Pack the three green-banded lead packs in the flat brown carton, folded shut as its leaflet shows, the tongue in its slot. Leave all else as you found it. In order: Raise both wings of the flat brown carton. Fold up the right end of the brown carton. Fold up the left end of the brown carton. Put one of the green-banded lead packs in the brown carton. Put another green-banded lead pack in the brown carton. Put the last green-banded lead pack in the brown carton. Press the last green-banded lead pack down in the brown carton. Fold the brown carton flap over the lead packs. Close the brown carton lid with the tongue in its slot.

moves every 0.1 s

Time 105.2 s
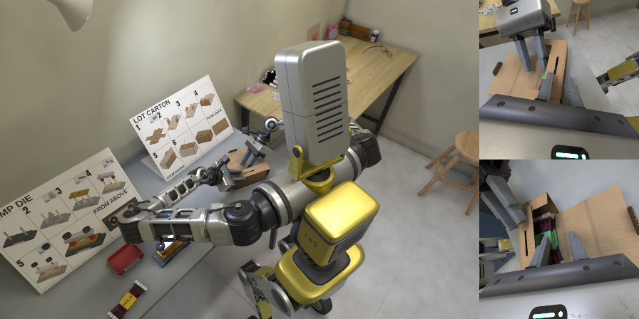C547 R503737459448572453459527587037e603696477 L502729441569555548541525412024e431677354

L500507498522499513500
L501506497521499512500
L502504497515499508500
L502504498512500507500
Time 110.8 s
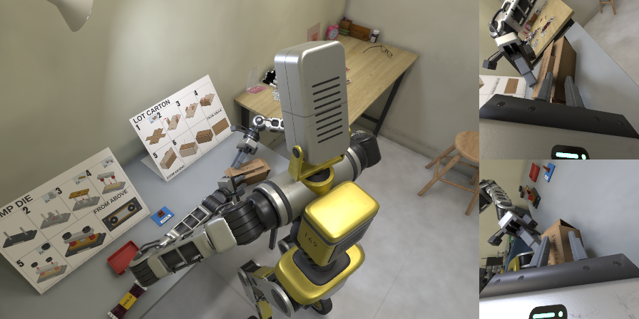C547 R493730452452549428469567567037e589701474 L503732438550534579524583449024e439697334

R500504500 L499502502e501502500
R500504500 L499502502e502503500
Le501502500
R500502500500500500497
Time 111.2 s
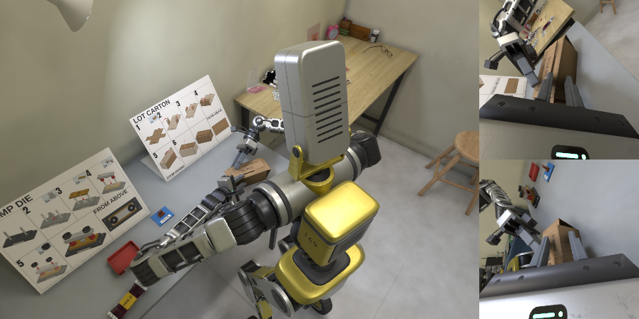C547 R493731452452549428469567567037e589701474 L503732438550534579524583449024e439698334

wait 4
R500502500 L500502500
R500503500
R500504500 L499502501
R500505500 L499502502
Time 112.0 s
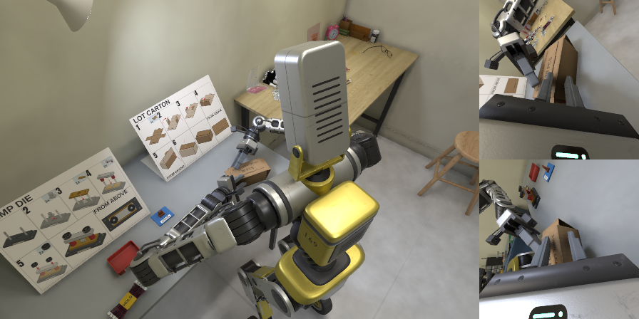C547 R493731452451549428468567567034e589702474 L503732439550534579524582449024e439698334

hold
hold
R502497504503500501500 L499494498496500499500
R506490509506500502500 L498487495493500497500
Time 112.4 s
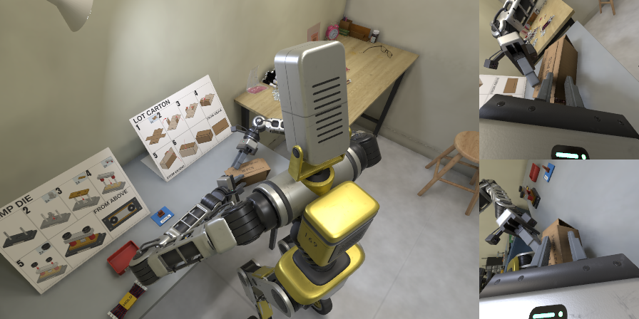C547 R493731453451549428468567567034e590701474 L502731438550536578525581447024e438696334

R515487511510501506503 L494486496488500494500e488477505
R524489508513501509500 L488490499482500491500e486471511
R529493506515501510500 L485494502480501490500e488473514
R530495505515501510500 L484496504479501489500e494486511
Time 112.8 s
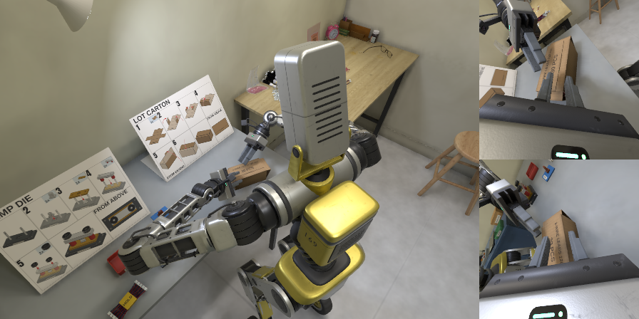C547 R502727457444555438462549578037e604698476 L498726438556547569533563430024e433686338

R532496505515501510500 L484497504478501488500e498497510
R536495506517501511500 L483496504476501487500e498498514
R539495506519501512500 L481495504474501487500
R539497506518501512500 L479495503475501487500
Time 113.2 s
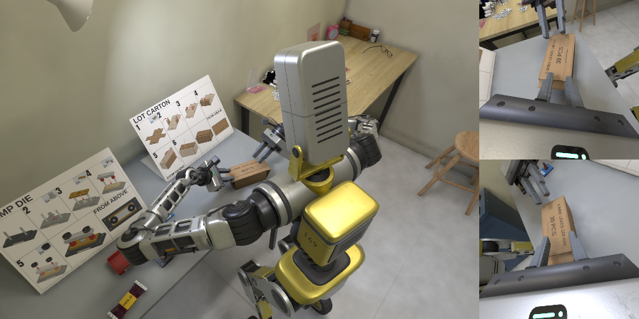C547 R518725459433559454458521588037e625692472 L490725439566556549541528413024e432684344

R537499507515501510500 L479499501478500488500
R531504507510500507500 L480503498485500492500
R523507507506500504500 L484507496491500496500
R514507505 L488507496
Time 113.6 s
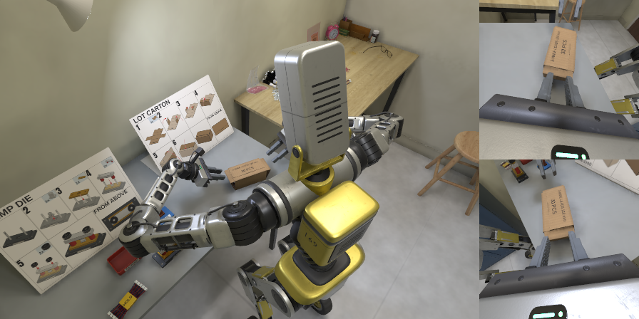C547 R530725462426558464458502591037e641684465 L482725439574557536542502409024e432684348

R507504503 L493506498
R503503501 L497503499500500500500
hold
R500500500500500500500
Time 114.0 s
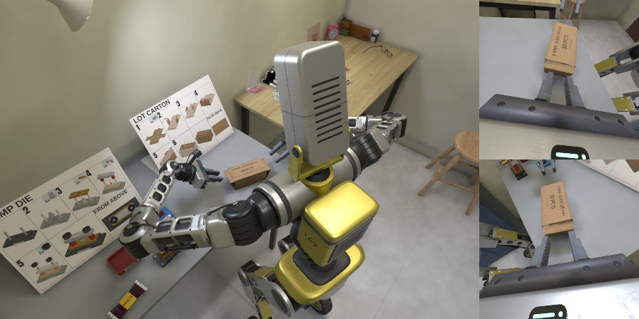C547 R533727463426558465458500591037e643683464 L480727438574557535542500409024e432684348

hold
R498504499 L502504501
R494515496500501500500 L506515503500501500500
R490523494 L510523505
R488518494500501500500 L513519507500501500500
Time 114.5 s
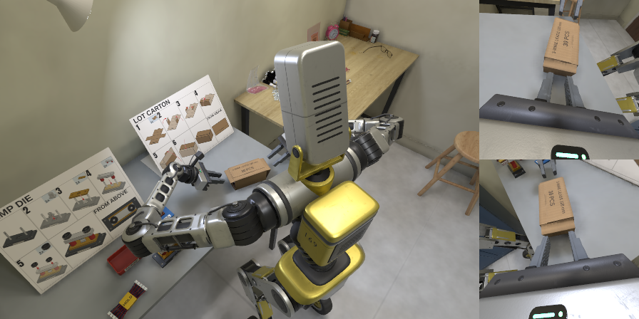C547 R531732462426557466458500591037e641687464 L482732439575557534541500409024e433687350

R488510493 L513511506
R489504495 L512504505
R490501496 L510501504
R491500496 L509499504
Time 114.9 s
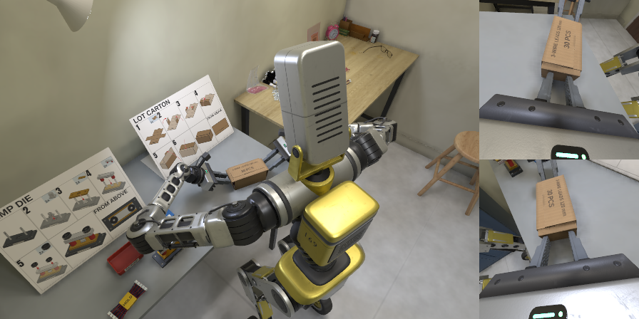C547 R526735459425557466459500591037e637691465 L487735442575557534541500409024e434690353

hold
R507499503 L493499497
R515498507 L484499493
R511498505 L488499495
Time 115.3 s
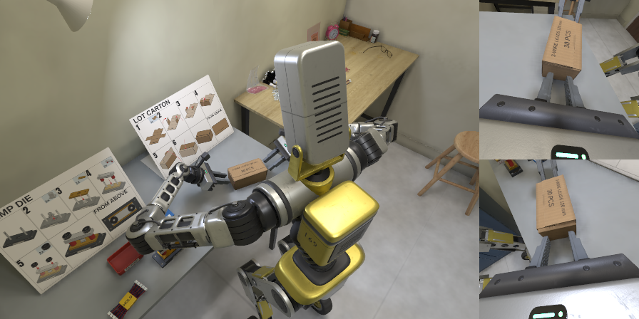C547 R527735460425558466459500591037e638689465 L486735441575557534541500409024e434689352

hold
R501501500
hold
R500500500
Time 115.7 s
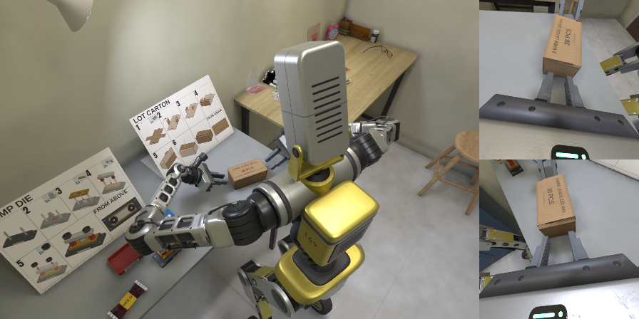C547 R529735460425557466459500591037e639689464 L484735441575557534541500409024e434689352

R502495501500500500533 L497495499500500500540
R511481505 L489481495500500500540
R518469508 L483469492500500500540
R518468508 L483467492500500500516
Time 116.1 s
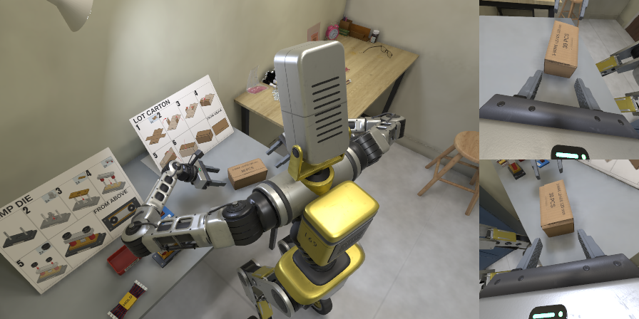C547 R533727463425558466459500591070e643683464 L480727439575557534541500409064e432685349

R514474506 L486474494e495484492
R509482504 L490483496
R505490502 L495491498
L498496499
